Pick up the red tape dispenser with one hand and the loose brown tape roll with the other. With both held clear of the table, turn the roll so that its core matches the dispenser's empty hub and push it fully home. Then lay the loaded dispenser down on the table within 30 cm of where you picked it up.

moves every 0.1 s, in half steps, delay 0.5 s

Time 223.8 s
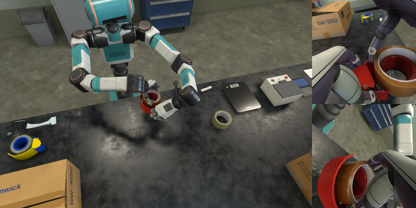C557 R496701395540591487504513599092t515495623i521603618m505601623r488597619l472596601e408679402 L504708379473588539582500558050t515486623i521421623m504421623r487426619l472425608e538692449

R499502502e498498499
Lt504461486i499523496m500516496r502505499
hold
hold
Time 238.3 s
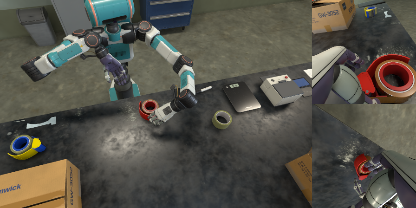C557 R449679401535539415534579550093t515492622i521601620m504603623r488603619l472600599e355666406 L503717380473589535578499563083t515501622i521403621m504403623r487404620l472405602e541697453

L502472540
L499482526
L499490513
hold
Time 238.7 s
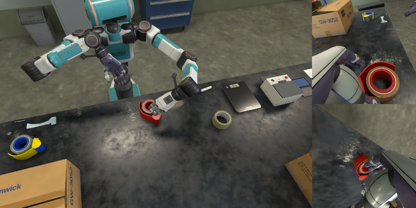C557 R449679401535539415534579550093t515492622i521601620m504603623r488603619l472600599e355666406 L504705390473590535578499563082t515501622i521404621m504404623r487404620l472405602e547694460

hold
hold
hold
hold
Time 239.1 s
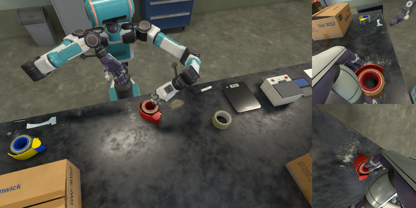C557 R449679401535539415534579550093t515492622i521601620m504603623r488603619l472600599e355666406 L504699399473590535578499563082t515501622i521404621m504404623r487404620l472405602e552693466

hold
hold
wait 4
L501498503
hold
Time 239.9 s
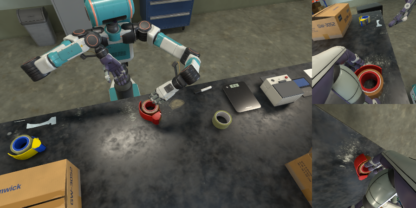C557 R449679401535539415534579550093t515492622i521601620m504603623r488603619l472600599e355666406 L504699399473589535578499563082t515501622i521404621m504404623r487404620l472405602e552693466

hold
L498498499
hold
hold
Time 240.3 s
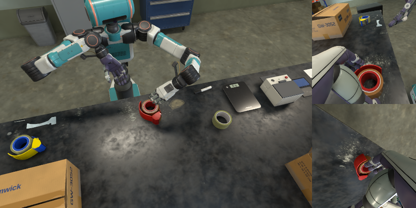C557 R449679401536538415534580550093t515492622i521601620m504603623r488603619l472600599e356666406 L504699400473589535578499563082t515501622i521404621m504404623r487404620l472405602e552693466

hold
R501500503
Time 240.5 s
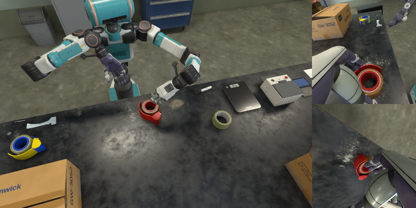C557 R449679401536539415534579550093t515492622i521601620m504603623r488603619l472600599e356666406 L504699399473589535578499563082t515501622i521404621m504404623r487404620l472405602e552693466

hold
hold
hold
hold
hold
hold
hold
hold
hold
hold
hold
hold
hold
hold
hold
hold
hold
hold
hold
R502498501
hold
hold
hold
L497500501
hold
hold
hold
hold
hold
hold
hold
hold
hold
hold
hold
hold
hold
hold
hold
hold
hold
hold
hold
hold
hold
hold
hold
hold
hold
hold
hold
hold
hold
hold
L499498502
hold
L500498500
L498498499
hold
hold
L500500500
hold
L501500503
hold
hold
hold
hold
hold
hold
hold
hold
hold
hold
hold
hold
hold
hold
hold
hold
hold
hold
hold
hold
hold
hold
hold
L502498501
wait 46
done
